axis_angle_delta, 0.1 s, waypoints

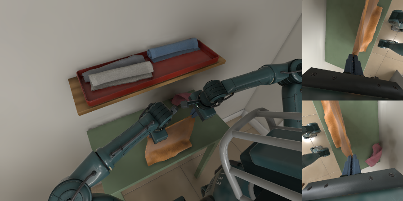R 394 -51 217, 30 0 -96, 96 0 30, 3. L 391 157 215, 29 0 -96, -96 0 -29, 3. Base. Camera 53 316 836, 60 -29 -75, -44 -90 -1

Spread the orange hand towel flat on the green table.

right position: 5.2 0.0 -5.2; rotation: -0.14 -0.99 0.05 1.9; gripper: 0.3
left position: 5.1 0.0 -5.2; rotation: -0.03 -1.00 0.02 1.7; gripper: 0.4
base: 0.0 0.0 0.0
